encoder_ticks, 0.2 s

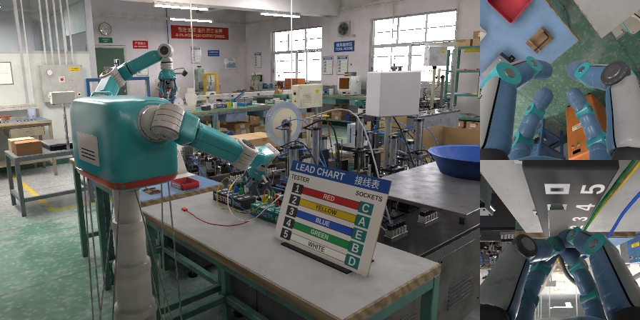R joints 59 19 -49 46 -85 65 66, 572 -43 115, -1 66 -75, -69 54 48, 0, tips 0 -1 120, 6 0 123, 0 8 122, -9 0 122. L joints 99 79 -62 92 -67 114 -47, 421 362 510, 0 -1 -100, 2 -100 1, 24, tips 0 19 123, 19 0 123, 0 -19 123, -19 0 123. Torso joints 542. Base. Camera -653 -1465 628, 63 75 -21, 77 -64 -2
2725,2260,1488,2566,1077,2789,2794,0,0,-1,120,6,0,123,0,8,122,-9,0,122,3170,2946,1340,3099,1281,3345,1513,24,0,19,123,19,0,123,0,-19,123,-19,0,123,542,0,0,2048

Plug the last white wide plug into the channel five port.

2711,2282,1488,2599,1074,2783,2814,0,0,19,103,-30,0,88,0,-25,92,23,0,93,3167,2961,1343,3108,1285,3347,1518,24,0,18,123,19,0,123,0,-19,123,-19,0,123,542,0,-2,2067
